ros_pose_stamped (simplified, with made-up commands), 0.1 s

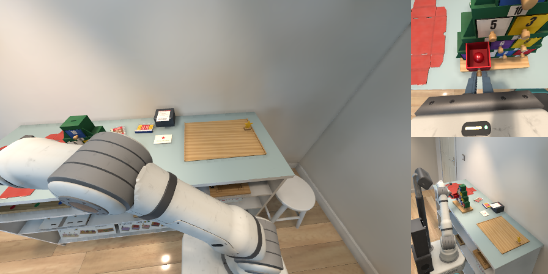R 340 630 137, 56 3 -83, 7 -100 1, 11. Base. Camera 5 142 584, 72 -7 -69, -9 -100 0
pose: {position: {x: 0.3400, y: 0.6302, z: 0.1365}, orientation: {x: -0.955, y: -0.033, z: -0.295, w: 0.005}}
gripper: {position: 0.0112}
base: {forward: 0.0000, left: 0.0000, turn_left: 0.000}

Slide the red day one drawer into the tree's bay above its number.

pose: {position: {x: 0.3430, y: 0.6300, z: 0.1363}, orientation: {x: -0.955, y: -0.033, z: -0.296, w: 0.005}}
gripper: {position: 0.0001}
base: {forward: 0.0000, left: 0.0001, turn_left: 0.000}
